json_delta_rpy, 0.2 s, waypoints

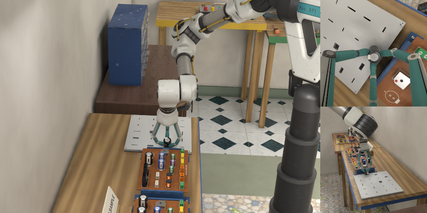R 288 -409 33, -28 -27 -92, 65 65 -39, 21, tips 0 -17 197, 12 14 199, -14 7 199. Base. Camera 1445 790 1033, -61 -65 -45, -74 67 2

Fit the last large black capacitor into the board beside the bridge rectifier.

{"arm": {"position": {"x": -4.2, "y": -1.6, "z": 8.0}, "rotation": {"roll": 7.6, "pitch": -7.6, "yaw": -0.5}, "grip": 0.30, "thumb": {"thumb_x": 0.0, "thumb_y": 37.2, "thumb_z": -17.3}, "index": {"index_x": -44.5, "index_y": -32.6, "index_z": -29.0}, "middle": {"middle_x": 48.1, "middle_y": -25.7, "middle_z": -30.1}}, "base": {"forward": 0.1, "left": 0.0, "turn_left": 0.0}}
